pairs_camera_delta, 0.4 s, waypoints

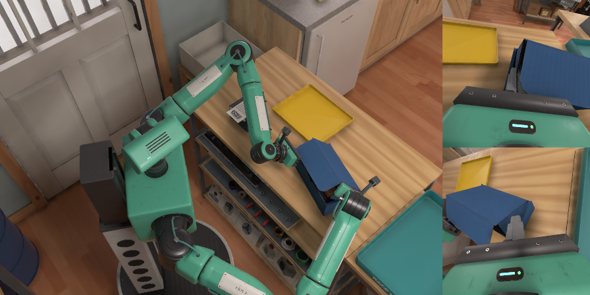R 445 152 1558, 22 -10 97, 82 56 -13, 0. L 319 14 1720, 83 -2 56, 41 70 -59, 2. Base. Camera 2404, -5 -58 -81

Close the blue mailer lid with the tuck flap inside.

R: position x=+25 y=-18 z=-5 rotation rx=-1.5 ry=-16.1 rz=-6.8 | L: position x=+1 y=+0 z=+1 rotation rx=+0.1 ry=-0.5 rz=+0.2 grip=-2 | base forward=+0 left=+0 turn_left=+0.0
